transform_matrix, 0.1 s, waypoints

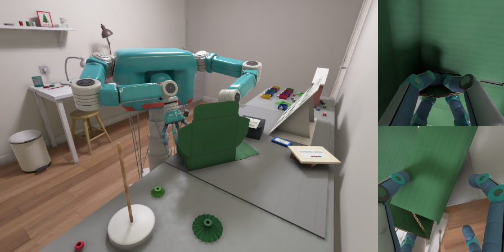R 443 -30 73, 39 7 -92, -40 -89 -24, 102, tips 0 -60 122, 55 0 123, 0 55 123, -59 0 123. L 543 160 41, 24 -5 -97, -68 -72 -13, 1, tips 0 7 122, 7 0 122, 0 -7 122, -7 0 123. Base. Camera 1085 -282 464, -82 38 -43, 42 91 2
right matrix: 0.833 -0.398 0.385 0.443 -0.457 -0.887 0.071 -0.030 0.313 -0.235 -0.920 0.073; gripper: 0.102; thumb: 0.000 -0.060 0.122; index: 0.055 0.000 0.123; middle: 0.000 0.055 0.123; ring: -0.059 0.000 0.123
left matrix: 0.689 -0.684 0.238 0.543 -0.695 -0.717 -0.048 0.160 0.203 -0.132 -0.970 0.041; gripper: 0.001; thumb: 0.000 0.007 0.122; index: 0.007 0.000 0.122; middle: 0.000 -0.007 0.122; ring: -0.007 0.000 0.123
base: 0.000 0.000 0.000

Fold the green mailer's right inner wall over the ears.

right matrix: 0.910 -0.156 0.383 0.457 -0.239 -0.954 0.180 -0.032 0.338 -0.256 -0.906 0.068; gripper: 0.090; thumb: 0.000 -0.052 0.123; index: 0.044 0.000 0.123; middle: 0.000 0.045 0.123; ring: -0.047 0.000 0.124
left matrix: 0.695 -0.683 0.225 0.542 -0.691 -0.721 -0.055 0.161 0.200 -0.117 -0.973 0.034; gripper: 0.000; thumb: 0.000 -0.022 0.096; index: -0.032 0.002 0.076; middle: -0.001 0.032 0.079; ring: 0.032 0.002 0.082
base: 0.000 0.000 -0.001
